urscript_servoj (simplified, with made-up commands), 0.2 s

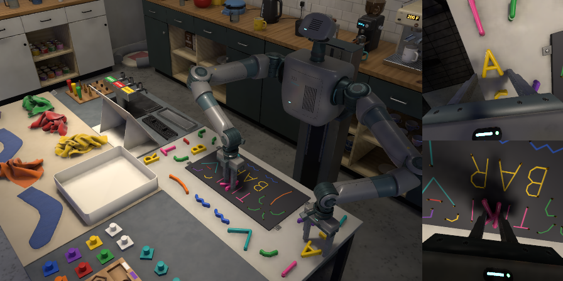R joints 96 15 -116 98 -88 66 -99, 571 -25 24, 0 -1 -100, -1 100 -1, 33. L joints 68 64 -77 99 -100 85 27, 569 447 23, 0 0 -100, -13 -99 0, 88. Torso joints 639. Base. Camera 1480 905 1171, -54 -62 -57, -75 66 -1
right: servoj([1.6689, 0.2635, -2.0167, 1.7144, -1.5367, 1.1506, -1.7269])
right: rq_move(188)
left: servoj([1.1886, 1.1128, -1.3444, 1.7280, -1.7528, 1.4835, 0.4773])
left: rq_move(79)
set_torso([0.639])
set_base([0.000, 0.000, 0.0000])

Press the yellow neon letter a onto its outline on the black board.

right: servoj([1.6664, 0.2677, -2.0185, 1.7239, -1.5474, 1.1444, -1.7182])
right: rq_move(216)
left: servoj([1.1885, 1.1202, -1.3413, 1.7431, -1.7584, 1.4769, 0.4938])
left: rq_move(159)
set_torso([0.638])
set_base([0.000, 0.000, -0.0001])
